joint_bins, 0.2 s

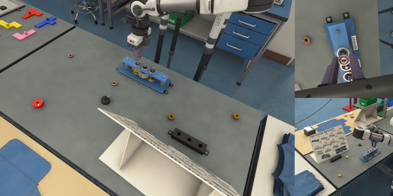R joints -55 106 99 137 85 72 9, 559 -66 114, 0 0 -100, -100 -1 0, 25. Torso joints 670. Base. Camera 1132 273 662, -56 -26 -79, -52 85 9

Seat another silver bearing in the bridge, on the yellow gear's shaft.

127 128 129 127 129 128 130 0 128 128 128 128
